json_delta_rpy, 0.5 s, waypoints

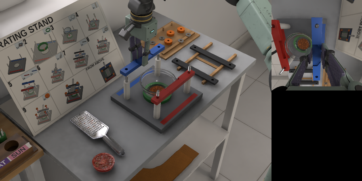R 588 278 148, 0 0 -100, 96 29 0, 23. Base. Camera -204 772 882, 63 -38 -68, -51 -86 0

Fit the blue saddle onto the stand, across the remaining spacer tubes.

{"arm": {"position": {"x": 0.0, "y": 0.2, "z": -12.5}, "grip": 0.00}, "base": {"forward": -0.2, "left": 0.2, "turn_left": 0.0}}
